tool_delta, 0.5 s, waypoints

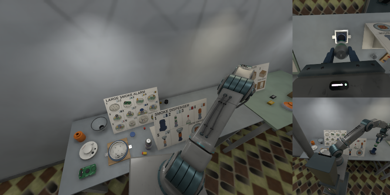R 610 562 534, 5 99 -13, -93 0 -37, 44. Base. Camera 805, 0 72 70, 100 0 0

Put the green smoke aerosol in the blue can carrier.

R519501532500500500490 B500500500
